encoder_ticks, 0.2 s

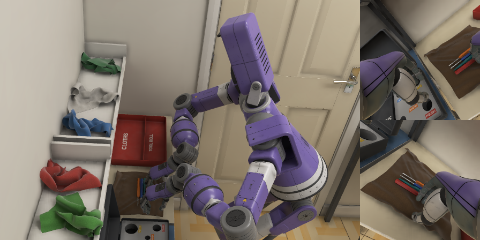R joints 85 22 -93 115 16 -91 93, 426 25 27, 0 0 -100, 100 2 0, 28, tips 15 25 124, 21 68 125, 4 69 125, -13 70 121. L joints 92 69 -84 136 33 -68 72, 435 198 113, 0 0 -100, -100 7 0, 30, tips 16 -24 125, 21 -69 125, 4 -69 125, -13 -70 122. Torso joints 376. Base. Camera 472 1266 1305, -7 -80 -59, -100 1 9
3014,2296,988,3353,2236,1010,3106,28,15,25,124,21,68,125,4,69,125,-13,70,121,3092,2833,1092,3592,2420,1269,2872,30,16,-24,125,21,-69,125,4,-69,125,-13,-70,122,376,0,0,2048

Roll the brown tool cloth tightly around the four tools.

3006,2295,985,3346,2228,1016,3108,29,15,25,125,21,69,126,4,68,126,-13,70,121,3092,2833,1092,3592,2420,1269,2872,30,15,-24,125,22,-69,125,4,-69,125,-13,-70,122,376,0,0,2048
